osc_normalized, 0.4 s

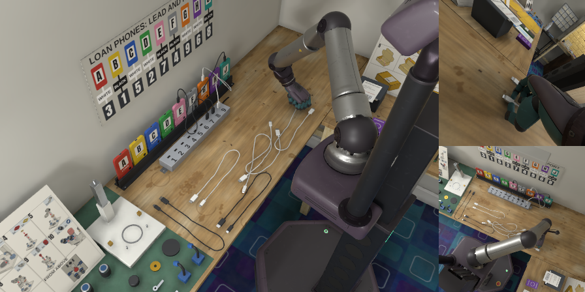R 416 -297 -2, 0 0 -100, -97 -23 0, 1, tips 18 34 106, 18 57 107, 7 43 69, -9 40 62, -21 40 56. Base. Camera -175 811 1168, 45 -47 -76, -72 -69 0

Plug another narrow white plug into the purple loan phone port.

[0.005, 0.000, 0.154, 0.000, 0.000, 0.000, 1.00, -0.004, 0.007, -0.001, 0.001, -0.006, -0.003, 0.000, 0.001, -0.028, 0.001, -0.001, -0.024, -0.004, 0.002, -0.017, 0.000, 0.000, 0.000]
